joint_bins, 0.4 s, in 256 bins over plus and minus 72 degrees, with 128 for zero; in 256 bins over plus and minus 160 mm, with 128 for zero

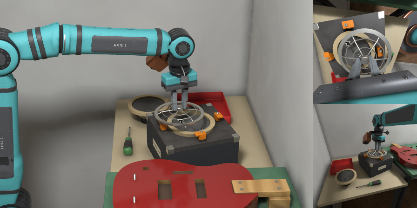R joints 24 0 97 0 82 -100, 609 -248 980, 0 0 -100, -97 25 0, 24. Base. Camera -357 -1456 1814, 52 72 -47, 81 -59 -2

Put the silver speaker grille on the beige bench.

129 111 145 128 127 108 1 128 128 128
